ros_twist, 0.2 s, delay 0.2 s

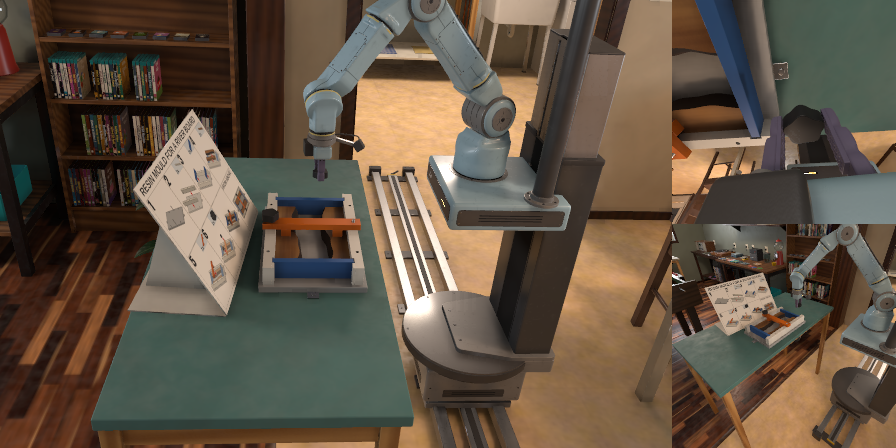R 524 192 897, -1 0 -100, 13 -99 0, 37. Base. Camera 603 1589 1555, -8 -87 -49, -100 6 5

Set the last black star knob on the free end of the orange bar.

twist: {linear: {x: -0.093, y: 0.226, z: 0.028}, angular: {x: 0.01, y: 0.00, z: 0.85}}
gripper: {position: 0.026}
cmd_vel: {linear: {x: 0.000, y: 0.000}, angular: {z: 0.00}}
